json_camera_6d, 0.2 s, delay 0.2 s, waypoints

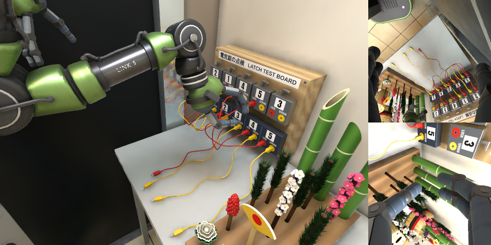R 139 -20 546, 78 42 46, 50 -86 -6, 22, tips 0 -20 145, 12 19 147, -12 19 146. L -346 -200 555, 21 75 62, 21 -66 72, 126, tips 0 75 145, 12 -74 147, -12 -74 147. Base. Camera 1370, 0 -83 -56
{"right": {"position": [0.139, -0.020, 0.546], "rotation": [-0.377, -0.278, 0.884, 0.499, -0.865, -0.060], "gripper": 0.022, "thumb": [0.000, -0.020, 0.145], "index": [0.012, 0.019, 0.147], "middle": [-0.012, 0.019, 0.146]}, "left": {"position": [-0.346, -0.200, 0.555], "rotation": [-0.955, 0.021, 0.297, 0.211, -0.657, 0.724], "gripper": 0.126, "thumb": [0.000, 0.075, 0.145], "index": [0.012, -0.074, 0.147], "middle": [-0.012, -0.074, 0.147]}, "base": [0.000, 0.000, 0.000]}

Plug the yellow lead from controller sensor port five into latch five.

{"right": {"position": [0.095, 0.102, 0.517], "rotation": [0.319, -0.427, 0.846, 0.751, -0.431, -0.500], "gripper": 0.023, "thumb": [0.000, -0.020, 0.146], "index": [0.012, 0.018, 0.147], "middle": [-0.012, 0.020, 0.147]}, "left": {"position": [-0.344, -0.200, 0.557], "rotation": [-0.955, 0.020, 0.297, 0.211, -0.656, 0.725], "gripper": 0.126, "thumb": [0.000, 0.075, 0.145], "index": [0.012, -0.074, 0.147], "middle": [-0.012, -0.074, 0.147]}, "base": [0.000, 0.000, 0.000]}
